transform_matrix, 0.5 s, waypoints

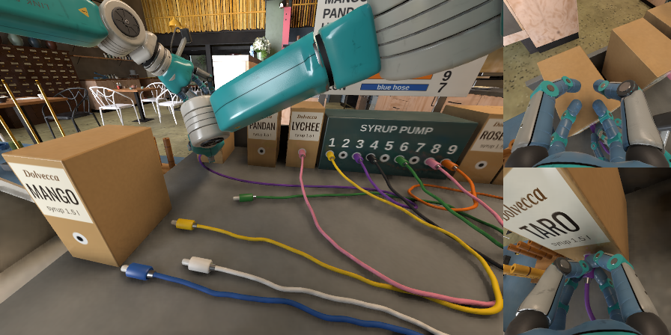R 663 38 64, 86 11 -51, -48 -22 -85, 5, tips 0 1 119, 7 0 121, 0 20 122, -13 0 121. L 705 27 192, 54 -62 -57, -27 -77 58, 25, tips 0 20 123, 20 0 123, 0 -19 123, -19 0 123. Base. Head -9 28. Camera 165 -14 246, 88 -14 -46, -15 -99 0
right matrix: 0.202 -0.477 0.855 0.663 -0.969 -0.222 0.106 0.038 0.139 -0.851 -0.507 0.064; gripper: 0.005; thumb: 0.000 0.001 0.119; index: 0.007 0.000 0.121; middle: 0.000 0.020 0.122; ring: -0.013 0.000 0.121
left matrix: 0.796 -0.272 0.541 0.705 0.156 -0.771 -0.617 0.027 0.585 0.576 -0.571 0.192; gripper: 0.025; thumb: 0.000 0.020 0.123; index: 0.020 0.000 0.123; middle: 0.000 -0.019 0.123; ring: -0.019 0.000 0.123
base: 0.000 0.000 0.000
head: -0.154 0.481

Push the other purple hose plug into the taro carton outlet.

right matrix: 0.192 -0.474 0.859 0.665 -0.971 -0.220 0.096 0.036 0.143 -0.853 -0.502 0.063; gripper: 0.010; thumb: 0.000 -0.017 0.122; index: 0.016 0.000 0.122; middle: 0.000 0.017 0.122; ring: -0.016 0.000 0.122
left matrix: 0.800 -0.267 0.537 0.705 0.155 -0.772 -0.616 0.028 0.579 0.577 -0.576 0.186; gripper: 0.031; thumb: 0.000 0.020 0.124; middle: 0.000 -0.025 0.125; ring: -0.023 0.000 0.125
head: -0.152 0.481
